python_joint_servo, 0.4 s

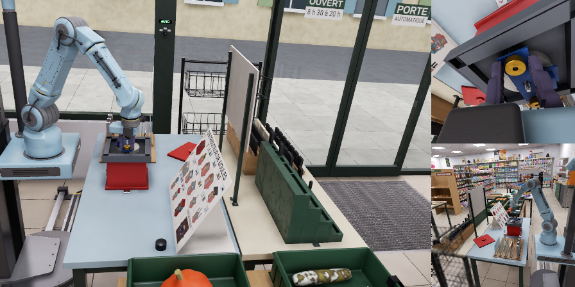R joints 29 21 -5 114 -11 52 57, 428 -241 982, 0 0 -100, -96 28 0, 30. Torso joints 502. Base. Camera 433 -1578 1625, 22 88 -42, 98 -20 9
arm.servo_j([0.507, 0.374, -0.094, 1.986, -0.188, 0.909, 0.989])
arm.gripper.move(0.030)
torso.move(0.502)
base.move(0.000, 0.000, 0.000)

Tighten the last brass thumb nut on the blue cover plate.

arm.servo_j([0.649, 0.357, 0.111, 2.016, -0.292, 0.891, 0.275])
